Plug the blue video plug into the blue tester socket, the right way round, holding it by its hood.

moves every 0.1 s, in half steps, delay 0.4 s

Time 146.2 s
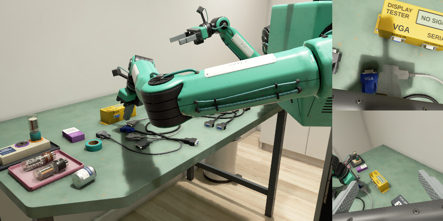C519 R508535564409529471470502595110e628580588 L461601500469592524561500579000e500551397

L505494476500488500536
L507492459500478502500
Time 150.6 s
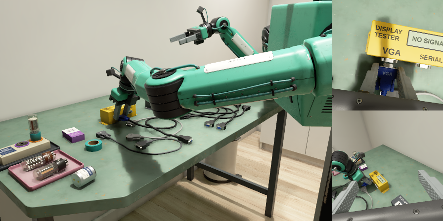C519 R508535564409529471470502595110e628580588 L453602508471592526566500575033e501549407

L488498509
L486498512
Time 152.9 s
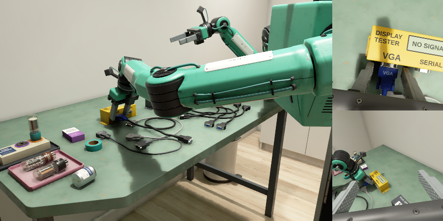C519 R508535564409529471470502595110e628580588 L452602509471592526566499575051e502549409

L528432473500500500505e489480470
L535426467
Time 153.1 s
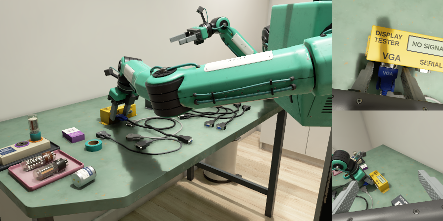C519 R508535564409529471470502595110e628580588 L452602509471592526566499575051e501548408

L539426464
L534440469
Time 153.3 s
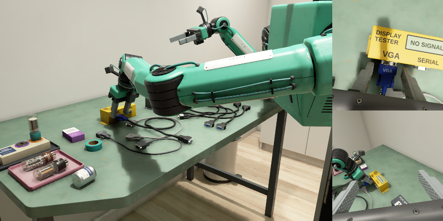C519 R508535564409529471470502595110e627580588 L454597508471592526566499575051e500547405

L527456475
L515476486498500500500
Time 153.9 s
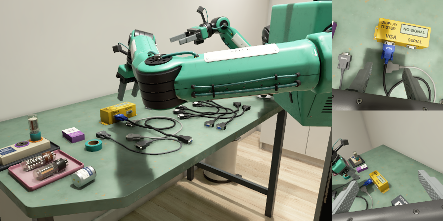C519 R508535564409529471470502595110e628580588 L463578499471592526566500575056e497539395

hold
hold
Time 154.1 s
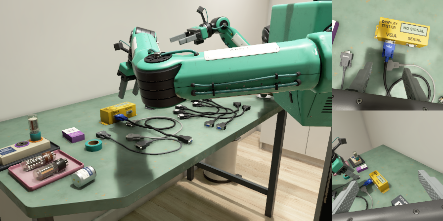C519 R508535564409529471470502595110e628580588 L463578499471592526566500575056e497539395

hold
hold
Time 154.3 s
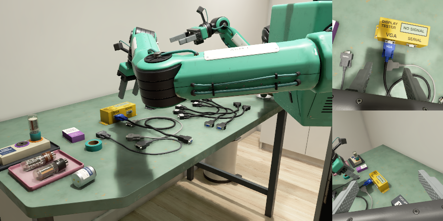C519 R508535564409529471470502595110e628580588 L463578499471592526566500575056e497539395

hold
hold
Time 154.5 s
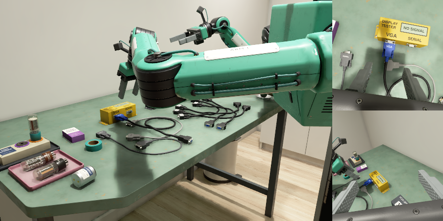C519 R508535564409529471470502595110e628580588 L463578499471592526566500575056e497539395

hold
hold
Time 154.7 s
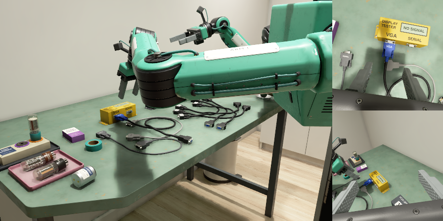C519 R508535564409529471470502595110e628580588 L463578499471592526566500575056e497539395

hold
hold
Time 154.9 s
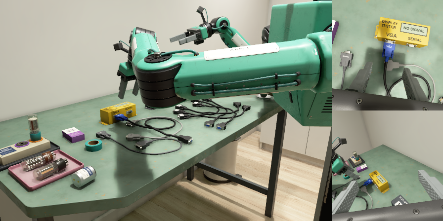C519 R508535564409529471470502595110e628580588 L463578499471592526566500575056e497539395

done
